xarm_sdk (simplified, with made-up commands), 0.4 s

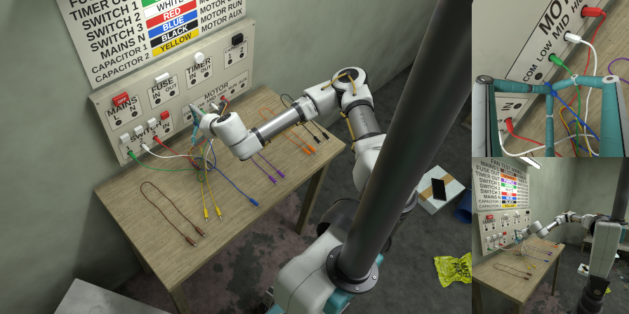R 714 -173 94, 76 -9 -64, -65 -10 -76, 7, tips 0 -6 165, 11 4 168, -11 5 167. Base. Camera -17 295 1036, 44 -41 -80, -66 -75 1
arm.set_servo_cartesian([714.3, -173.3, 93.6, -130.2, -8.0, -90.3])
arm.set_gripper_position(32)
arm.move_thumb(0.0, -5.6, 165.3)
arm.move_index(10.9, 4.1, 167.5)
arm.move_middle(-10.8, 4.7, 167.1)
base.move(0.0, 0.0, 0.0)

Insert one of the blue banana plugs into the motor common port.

arm.set_servo_cartesian([723.7, -173.0, 95.3, -129.5, -7.7, -90.9])
arm.set_gripper_position(0)
arm.move_thumb(0.0, -4.6, 165.2)
arm.move_index(-2.0, 0.9, 159.6)
arm.move_middle(1.9, 1.3, 159.4)
